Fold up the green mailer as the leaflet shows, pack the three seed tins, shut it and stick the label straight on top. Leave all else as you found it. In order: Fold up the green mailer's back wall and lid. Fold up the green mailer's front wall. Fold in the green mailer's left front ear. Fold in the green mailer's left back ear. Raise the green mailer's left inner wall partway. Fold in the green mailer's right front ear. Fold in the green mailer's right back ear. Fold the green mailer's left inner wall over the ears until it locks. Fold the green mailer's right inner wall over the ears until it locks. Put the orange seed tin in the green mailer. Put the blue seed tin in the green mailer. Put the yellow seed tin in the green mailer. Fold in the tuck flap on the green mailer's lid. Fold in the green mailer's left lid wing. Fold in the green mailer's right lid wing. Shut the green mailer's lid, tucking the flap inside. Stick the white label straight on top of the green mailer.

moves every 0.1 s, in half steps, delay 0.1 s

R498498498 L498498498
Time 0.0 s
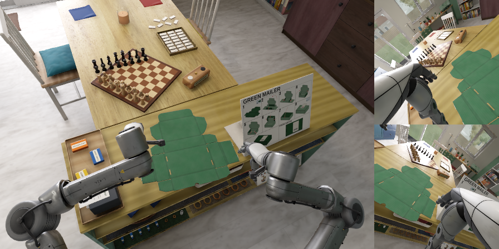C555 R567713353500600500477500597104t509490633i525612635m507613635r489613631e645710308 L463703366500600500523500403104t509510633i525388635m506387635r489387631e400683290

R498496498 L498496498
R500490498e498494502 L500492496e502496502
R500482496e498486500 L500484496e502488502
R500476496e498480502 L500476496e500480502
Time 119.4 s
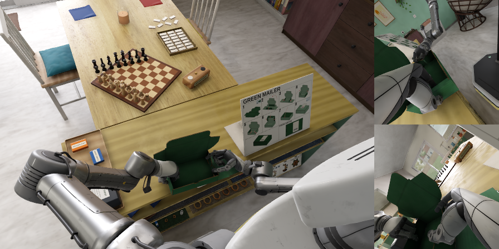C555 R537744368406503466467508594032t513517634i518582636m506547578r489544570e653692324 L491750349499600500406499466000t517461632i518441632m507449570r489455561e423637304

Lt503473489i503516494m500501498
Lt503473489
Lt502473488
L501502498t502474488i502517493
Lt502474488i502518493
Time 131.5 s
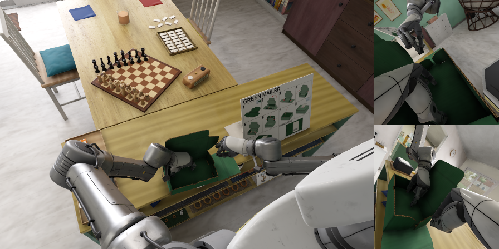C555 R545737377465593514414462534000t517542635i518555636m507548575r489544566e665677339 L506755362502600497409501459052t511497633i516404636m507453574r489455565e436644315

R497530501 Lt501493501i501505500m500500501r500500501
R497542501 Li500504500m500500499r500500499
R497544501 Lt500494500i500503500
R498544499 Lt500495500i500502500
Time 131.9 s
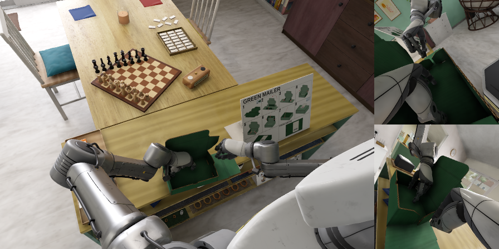C555 R545744377465593514414462534000t517542635i518555636m507548573r489545565e663680336 L506755362502600497409501459052t511497634i516404635m507453575r489456566e436644315

R498544499 Lt500496500r500500501
R489534490500510500500 Li500502501m500500501
R475516479500526500500t501504498 Lt500497501i500502501m500500502r500500502
R465504472500536500500i501497499 Lr500500502
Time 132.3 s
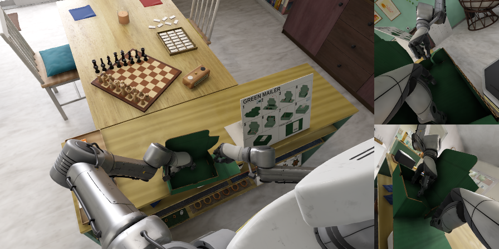C555 R544752376465593515416462538000t517542635i518555636m507548573r489545565e659686330 L506755362502600497409501459052t511496633i516404635m507453575r489456567e436643315

R461500475502538501500 Li500501500m500500502
R460500481504538502500e426562387 Lt500496501i500502500
R461500488505538503500e413554385 Lt500494501i500504500
R460500496506538505500t502512497i501492497m500500501e398546380 Li500503500m500500499r500500499
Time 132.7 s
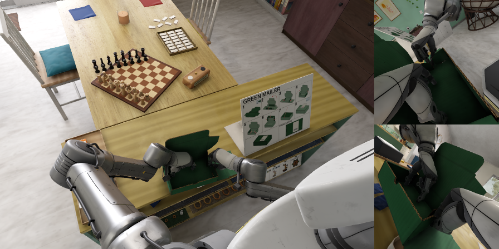C555 R537752372469592523427461556000t517541634i519553635m507547573r489545565e648699308 L506755362502600497409501459052t511496634i516404635m507453577r489456569e436644315

R462500502508538506500t505523491i503481491m501500500e388536386 Lt500495500m500500498
R466500506508536506500t506530487i504475486m500500498r500501498e397524410
R469502509509530504500t505523492i503483492e411514440 Lt500496500i500502500
R472502513507526503500t507532486i506473485m500500497r500501497e431508467 Lt500497501m500500501
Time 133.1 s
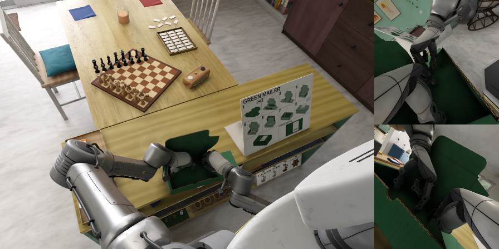C555 R529752373474589536448455573000t517543634i518552635m507548572r489545564e627707287 L506755362502600497409501459052t511496633i516403635m507453576r489456568e436644315

R475504515505522503500m500501497r500501497e451506492 Li500502501r500500501
R493500505502506501500t503523491i504479491e492502507 Lm500500502
R512494493498488499500t502521492i503482492m500501497r500501498e541496520
R527484486495478497500t502524490i504478489 Lr500500501
